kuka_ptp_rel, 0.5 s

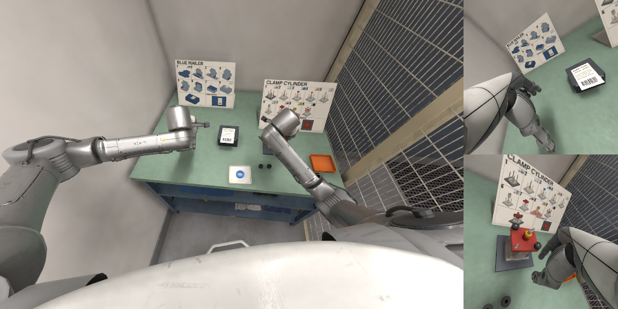R joints 18 25 -22 112 -6 -109 74, 579 -334 179, 0 1 -100, 62 -78 0, 17, tips 15 27 134, 16 74 135, 7 47 80, -11 43 71. L joints 59 42 -77 111 29 -79 88, 643 82 209, 0 0 -100, -100 0 0, 104, tips 9 10 133, 25 -112 135, 6 -113 135, -11 -113 131. Torso joints 868. Base. Camera 128 -12 756, 57 -9 -82, -16 -99 0

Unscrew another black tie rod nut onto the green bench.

R: PTP_REL {A1 6.83, A2 -1.04, A3 4.88, A4 -15.87, A5 -1.34, A6 0.61, A7 6.96}
L: PTP_REL {A1 -0.01, A2 0.05, A3 0.01, A4 0.17, A5 -0.05, A6 -0.10, A7 0.06}
